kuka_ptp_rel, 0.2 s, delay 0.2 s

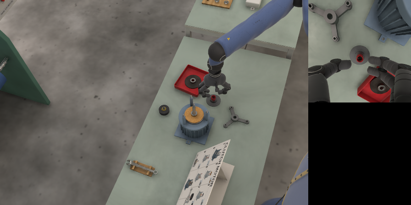R joints 114 44 -127 113 -66 8 121, 703 -287 69, -1 0 -100, 83 56 0, 40, tips 0 -32 158, 15 30 160, -15 31 160. Torso joints 625. Base. Camera 239 701 1700, 37 -40 -84, -83 -54 -11

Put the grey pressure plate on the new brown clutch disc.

PTP_REL {A1 -0.49, A2 -0.03, A3 -0.04, A4 -0.16, A5 0.25, A6 -0.37, A7 -0.09}
GRIP(40.7)
